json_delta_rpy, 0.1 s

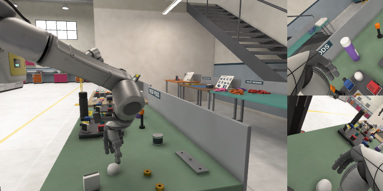R 497 -433 64, 0 0 -100, -15 99 0, 61, tips 12 12 134, 26 90 135, 6 90 135, -11 43 71. L 586 390 259, 0 0 -100, -94 35 1, 45, tips 14 -20 134, 26 -81 136, 7 -82 136, -11 -43 71. Base. Camera 422 -1014 349, 30 94 -15, 95 -30 -1

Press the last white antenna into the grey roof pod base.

{}
